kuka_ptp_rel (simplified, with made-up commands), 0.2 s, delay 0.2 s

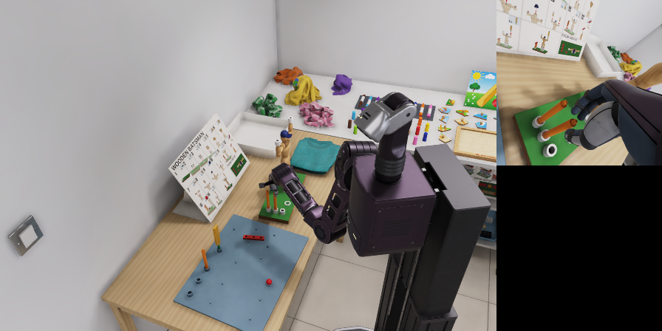R joints 9 0 60 105 -22 -74 21, 275 -512 143, -1 -2 -100, 11 -99 1, 20, tips 12 23 104, 20 56 105, 5 56 105, -8 34 53, -18 34 48. Torso joints 792. Base. Camera 392 758 1335, -1 -77 -63, -99 8 -8

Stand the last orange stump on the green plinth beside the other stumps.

PTP_REL {A1 4.34, A2 -3.50, A3 -1.21, A4 2.85, A5 -0.87, A6 -0.52, A7 -8.32}
GRIP(24.8)
SET_torso({t1 -0.9})
